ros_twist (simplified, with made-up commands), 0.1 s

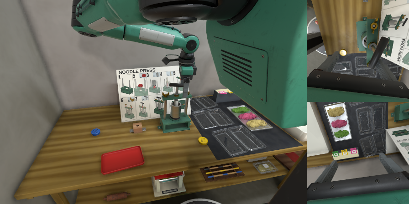R 584 -259 1126, 0 0 -100, 0 100 0, 110. L 425 79 1021, 1 -1 -100, 97 -23 1, 96. Base. Camera -182 326 1346, 84 -14 -52, -17 -98 -2

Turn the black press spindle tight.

right_twist: {linear: {x: 0.000, y: 0.000, z: 0.000}, angular: {x: 0.00, y: 0.00, z: 0.00}}
right_gripper: {position: 0.110}
left_twist: {linear: {x: -0.086, y: 0.087, z: -0.003}, angular: {x: -0.02, y: -0.02, z: 0.46}}
left_gripper: {position: 0.096}
cmd_vel: {linear: {x: 0.000, y: 0.000}, angular: {z: 0.00}}
